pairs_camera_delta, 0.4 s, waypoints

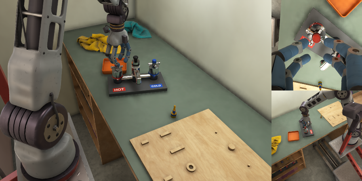R -76 -138 1018, 0 77 63, 69 -46 56, 28, tips 18 -22 147, 18 21 147, -18 21 147, -18 -21 147. Base. Camera 690, -1 -77 -64

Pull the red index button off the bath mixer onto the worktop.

position x=+0 y=+15 z=+13 grip=-8 thumb thumb_x=+0 thumb_y=+5 thumb_z=+0 index index_x=+0 index_y=-5 index_z=+0 middle middle_x=+0 middle_y=-5 middle_z=+0 ring ring_x=+0 ring_y=+5 ring_z=+0 | base forward=+0 left=+0 turn_left=+0.0
